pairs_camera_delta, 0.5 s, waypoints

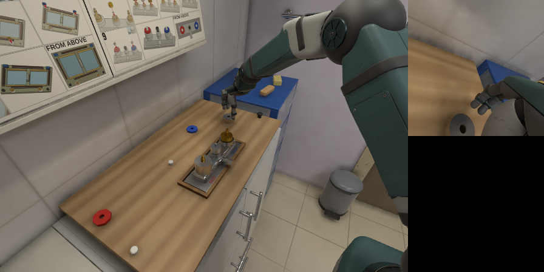R 105 -102 865, 1 78 63, -27 -60 75, 64, tips 15 8 125, 24 86 126, 6 86 126. Base. Camera 553, -2 -80 -61

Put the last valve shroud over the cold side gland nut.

position x=+0 y=+22 z=+24 rotation rx=-0.1 ry=+0.0 rz=+0.0 grip=+1 thumb thumb_x=+0 thumb_y=-1 thumb_z=+0 index index_x=+0 index_y=+0 index_z=+0 middle middle_x=+0 middle_y=+0 middle_z=+0 | base forward=+0 left=+0 turn_left=+0.0
